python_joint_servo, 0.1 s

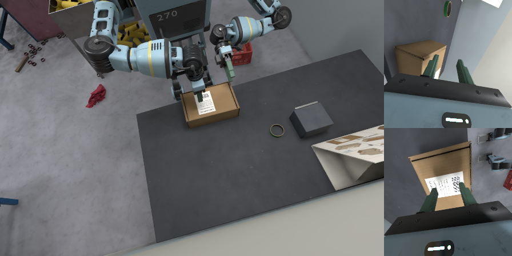R joints 115 15 -99 95 90 -81 -10, 475 -17 940, 4 0 -100, -100 2 -4, 52. L joints 57 42 -79 140 -29 -91 -10, 432 147 931, 95 -1 -32, 32 1 95, 44. Torso joints 444. Base. Camera 984 -82 1692, -43 0 -90, 25 96 -12
right.servo_j([2.014, 0.266, -1.734, 1.653, 1.576, -1.407, -0.168])
right.gripper.move(0.052)
left.servo_j([0.987, 0.736, -1.376, 2.436, -0.507, -1.596, -0.177])
left.gripper.move(0.044)
torso.move(0.444)
base.move(0.000, 0.000, 0.000)

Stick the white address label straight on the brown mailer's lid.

right.servo_j([2.066, 0.408, -1.740, 1.780, 1.604, -1.416, -0.188])
right.gripper.move(0.067)
left.servo_j([1.059, 0.877, -1.307, 2.432, -0.331, -1.475, -0.140])
left.gripper.move(0.049)
torso.move(0.443)
